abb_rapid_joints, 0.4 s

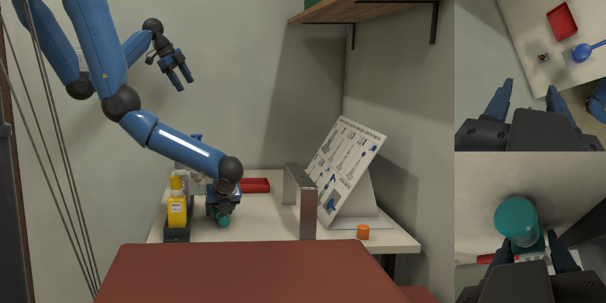R joints 45 8 56 43 -81 61, 410 -336 27, 36 60 -72, -86 51 -1, 56. L joints -20 19 114 0 -103 -58, 568 37 379, 47 -17 -87, -87 -25 -42, 56. Torso joints 829. Base. Camera -353 -1228 466, 65 73 -22, 74 -67 -1
T_ROB_R: MoveAbsJ [45.3,8.0,56.3,43.0,-81.2,61.5], vmax, fine, tool0;
T_ROB_R: g_MoveTo 55.7;
T_ROB_L: MoveAbsJ [-20.1,18.8,114.5,0.1,-103.5,-57.7], vmax, fine, tool0;
T_ROB_L: g_MoveTo 55.9;
Set_torso [829.1];
Set_base [0.0,0.0,0.0];

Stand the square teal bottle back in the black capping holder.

T_ROB_R: g_MoveTo 39.7;
